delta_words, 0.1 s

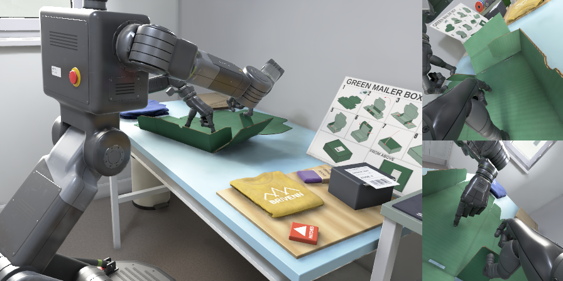R 126 416 1445, -6 100 5, -76 -8 65, 24, tips 16 20 105, 16 76 107, 6 44 74, -10 40 66, -22 39 60. L -21 479 1409, 2 100 1, -92 2 39, 69, tips 17 12 122, 16 -100 125, 6 -44 75, -10 -40 67, -22 -39 60. Base. Camera 1253, 1 34 94, 100 -4 0

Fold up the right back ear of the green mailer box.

R left 22 down 29 away 20 tipaway 0 open 3t499498501i499500500m500500499r500500500l500500499 L left 5 down 21 near 1 tipleft 2 close 15t502497501i502507502m500500500r500499499l500500500 B500500500
